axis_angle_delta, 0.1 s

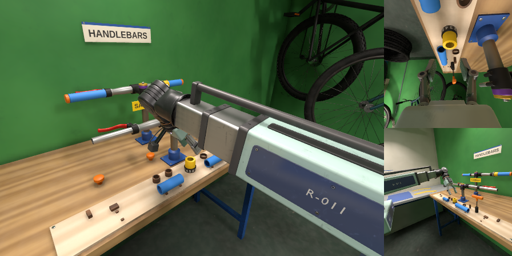R 625 -79 912, 0 -56 -83, 100 -1 0, 54. Base. Camera 212 314 1242, 65 -63 -42, -68 -73 3

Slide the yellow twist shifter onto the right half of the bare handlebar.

position: 0.5 2.3 -3.0; rotation: -1.00 0.02 0.05 9.6
base: 0.0 0.0 0.0
